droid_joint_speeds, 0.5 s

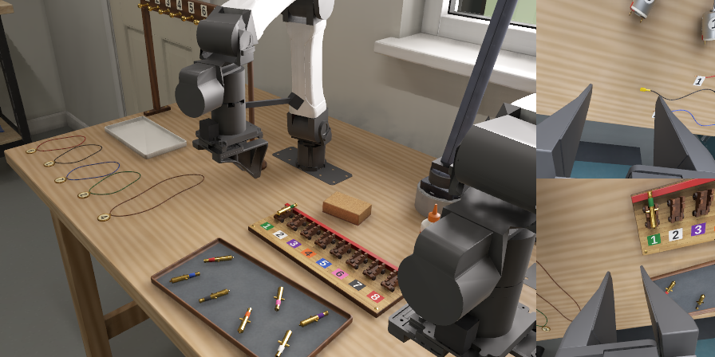R joints 17 5 102 73 90 19, 301 -214 109, 1 -1 -100, 4 100 -1, 34. L joints 1 24 75 80 91 1, 396 295 118, 0 2 -100, 0 100 2, 75. Camera 815 441 550, -56 -67 -49, -76 65 -1

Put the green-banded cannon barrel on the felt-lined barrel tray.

[0.48, -0.23, 0.51, -0.27, 0.01, 0.48, 0.68, 0.00, 0.00, 0.00, 0.00, 0.00, 0.00, 0.00]
